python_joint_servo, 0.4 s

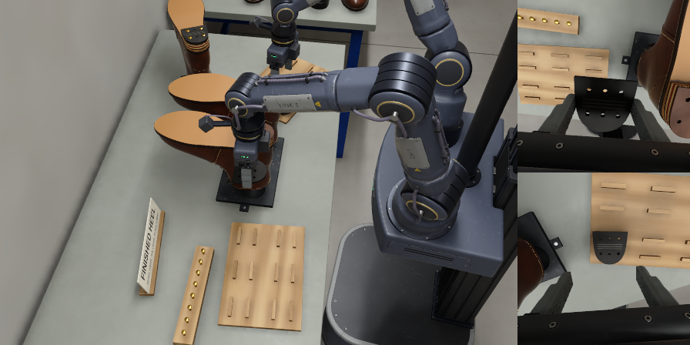R joints -2 33 1 96 -25 55 28, 490 -210 152, 0 0 -100, -17 -99 0, 82. L joints -16 21 -13 97 -17 65 21, 456 222 243, 0 0 -100, 17 -99 0, 70. Torso joints 478. Base. Camera 211 971 1189, 18 -61 -77, -96 -27 -1
right.servo_j([-0.034, 0.581, 0.022, 1.672, -0.444, 0.951, 0.496])
right.gripper.move(0.082)
left.servo_j([-0.285, 0.363, -0.231, 1.688, -0.297, 1.136, 0.364])
left.gripper.move(0.070)
torso.move(0.478)
base.move(0.000, 0.000, 0.000)

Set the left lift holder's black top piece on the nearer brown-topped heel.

right.servo_j([0.027, 0.737, -0.024, 1.707, -0.510, 0.745, 0.603])
left.servo_j([-0.452, 0.453, -0.159, 1.552, -0.279, 1.257, 0.541])
left.gripper.move(0.060)
torso.move(0.479)
